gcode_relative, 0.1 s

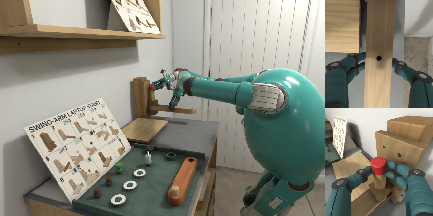R 749 -87 228, 48 80 -36, 86 -52 0, 22, tips 0 -20 144, 12 20 146, -12 19 146. L 604 -93 106, 34 3 -94, 8 -100 0, 44, tips 0 31 145, 12 -30 146, -12 -30 146. Base. Camera 39 1124 510, 45 -85 -29, -89 -46 -3

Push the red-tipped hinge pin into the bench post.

T1 G91 G1 X-0.9 Y0.6 Z-3.3 A0.0 B0.0 C0.0 S7.4
T2 G91 G1 X0.0 Y0.0 Z0.0 A0.0 B0.0 C0.0 S29.2
